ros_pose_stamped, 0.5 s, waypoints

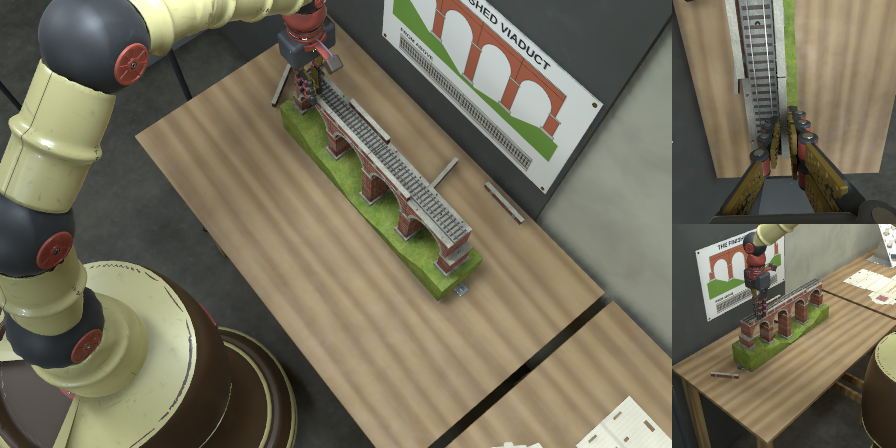R 618 176 232, 0 0 -100, -100 1 0, 9. Base. Camera 223 -429 1298, 22 31 -93, 78 -63 -3
pose: {position: {x: 0.6183, y: 0.1765, z: 0.2316}, orientation: {x: -0.703, y: 0.711, z: -0.002, w: 0.001}}
gripper: {position: 0.0089}
base: {forward: 0.0000, left: 0.0000, turn_left: 0.000}

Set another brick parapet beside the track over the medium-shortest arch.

pose: {position: {x: 0.6171, y: 0.1749, z: 0.2316}, orientation: {x: -0.702, y: 0.712, z: -0.003, w: 0.001}}
gripper: {position: 0.0240}
base: {forward: 0.0001, left: 0.0003, turn_left: 0.001}
